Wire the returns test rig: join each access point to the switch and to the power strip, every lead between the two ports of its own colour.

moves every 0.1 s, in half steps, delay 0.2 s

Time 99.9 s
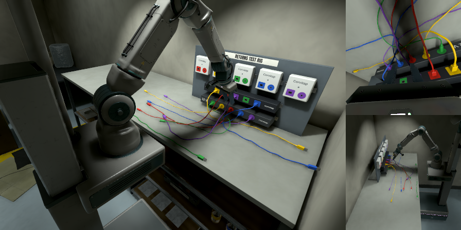C531 R577608462539590518459499591037e506496410

R445524410500556500500
R446524412499556498500
R445524413497558500500e451500539
R445524413498558501500e460504534
R447526409498558501500e468506530
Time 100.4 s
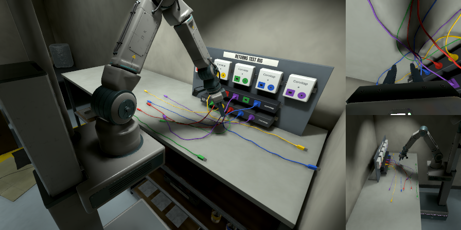C531 R564614440543590498507499600037e489492420

R445524410500556500500
R444524412497556500500
R444524412500556500500
R445524410498556501500
R445524410500556500500
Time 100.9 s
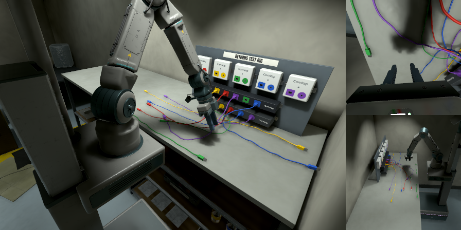C531 R550620417536591478553500585037e481493427

R446526412498556501500
R449530418500552500500
R455532428498546501500
R471534454500530500500
R486534478500514500500
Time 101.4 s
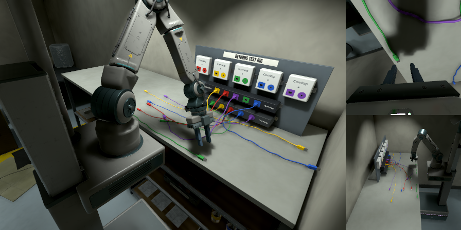C531 R537627396522591464586500551037e483496431

R496522495500504500500
R499510498
R500500500
R500500500
hold
